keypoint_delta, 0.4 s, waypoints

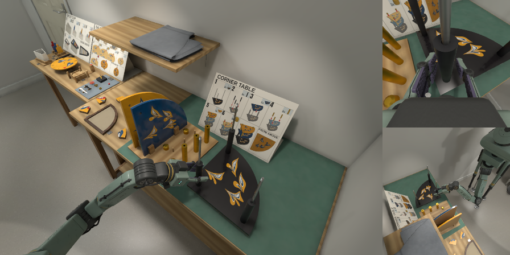R 34 713 448, 76 55 33, 39 1 -92, 44. Base. Camera 1604, 0 71 70, 100 0 0

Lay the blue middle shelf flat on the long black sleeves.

R430469485502492505503495506 B500500500
